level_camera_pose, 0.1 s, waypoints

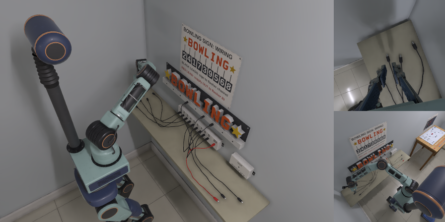R -176 1124 1370, -8 99 14, 89 1 46, 22. Base. Camera 1205, 0 68 73, 100 -1 0
R456781593492599514589501546022 B500500500

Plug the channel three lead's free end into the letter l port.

R454786595492599515589500546022
